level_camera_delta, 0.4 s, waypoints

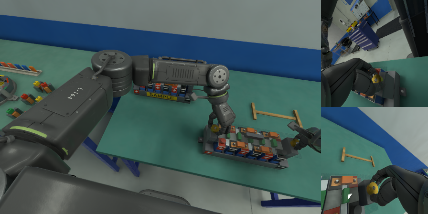R 470 486 186, 0 100 0, 81 0 58, 19, tips 4 24 103, 21 54 104, 5 57 104, -8 34 49, -18 33 44. L 202 486 245, 0 100 0, -51 0 86, 18, tips 23 -25 104, 19 -57 106, 3 -53 104, -8 -34 49, -18 -34 44. Base. Head 12 55. Camera 1467, 0 82 57, 100 0 0

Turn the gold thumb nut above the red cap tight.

R500500500500523500484t518530487i497488496m500490496r500500500l500501500 L499500499500523500485t488470486i498519494m501510496r500499499l500500499 B499500500 E501500
